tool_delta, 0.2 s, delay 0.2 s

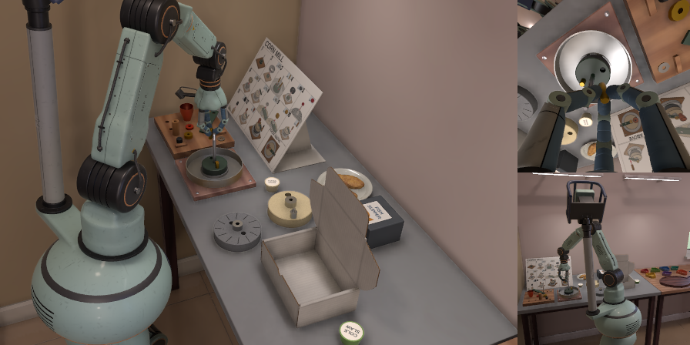R -112 930 1440, 0 100 0, 60 0 80, 6, tips 0 -11 146, 10 6 146, -9 6 146. Base. Camera 1082, 2 60 80, 100 -3 0

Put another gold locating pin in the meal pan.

R498500538500499500494t500515492i483490489m518490489
